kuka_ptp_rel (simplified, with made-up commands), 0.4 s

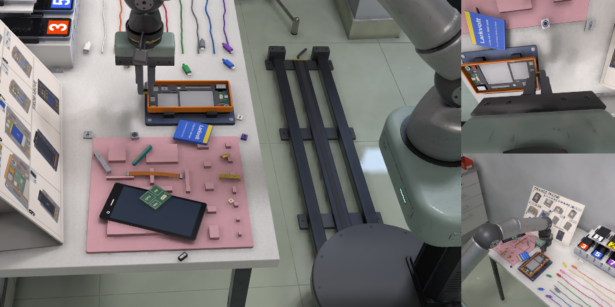R joints 21 43 18 78 -14 61 -90, 644 -104 53, 0 0 -100, 100 -1 0, 8. Torso joints 414. Camera 645 897 918, -13 -68 -72, -99 10 8

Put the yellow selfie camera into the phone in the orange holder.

PTP_REL {A1 1.06, A2 -2.26, A3 1.88, A4 6.24, A5 -1.41, A6 -3.74, A7 1.95}
GRIP(8.6)
